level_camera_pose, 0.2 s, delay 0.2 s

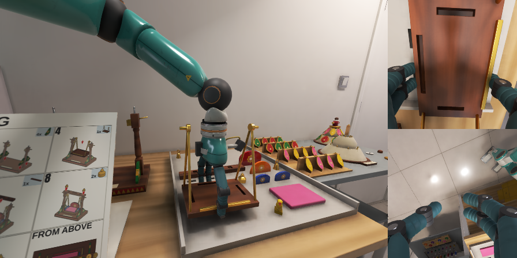R 466 -42 -207, 0 100 2, -100 0 9, 29, tips 0 -24 145, 12 23 146, -12 23 147. L 45 219 286, 0 100 0, 22 0 -98, 94, tips 0 56 146, 12 -55 147, -12 -55 146. Base. Head 46 11. Camera 286, 0 20 98, 100 0 0
R617490198500600502400500509029t500500500i500500500m500500500 L511555322500600500522500402094t500500500i500500500m500500500 B500500500 E500500

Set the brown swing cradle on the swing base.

R617490198500600502400500509030 L504535326500600500522500402079t500471498i500524500m500524500 E499500
